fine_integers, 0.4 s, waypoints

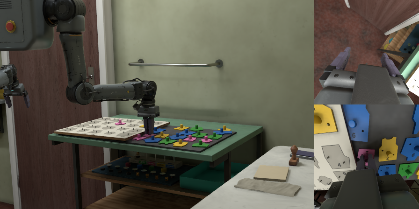R 378 -439 32, 0 0 -100, -12 -99 0, 12. L 438 331 130, 41 9 -91, 21 -98 0, 94. Base. Camera -1615 -1204 503, 93 34 -16, 34 -94 -3
37792,-43868,3198,31345,-1885,69,1221,43797,33097,13047,-30085,-3124,-6634,9400,0,0,0

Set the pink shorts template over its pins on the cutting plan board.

37810,-43994,4824,31346,-1868,61,28,43822,33101,13063,-30087,-3126,-6636,9400,-13,-8,0
